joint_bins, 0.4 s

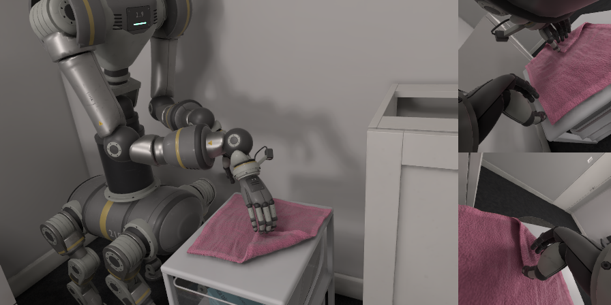R joints 33 -1 -20 82 -29 -75 61, 629 -126 659, 0 0 -100, 79 -61 0, 35, tips 13 16 104, 18 63 105, 3 63 106, -10 64 102, -23 65 92. L joints 6 -5 -29 110 -31 -64 31, 478 7 680, 5 0 -100, -100 -4 -5, 28, tips 12 -19 105, 18 -60 105, 3 -60 105, -10 -60 102, -23 -62 92. Torso joints 186. Camera 1005 -783 1152, -53 76 -37, 84 53 -12

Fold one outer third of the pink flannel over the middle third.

134 140 110 110 138 136 150 110 128 128 128 128 128 128 128 128 128 128 128 128 128 128 128 128 128 128 128 128 128 128 88 128 128 128 128 128 128 128 128 128 128 128 128 128 128 128 128
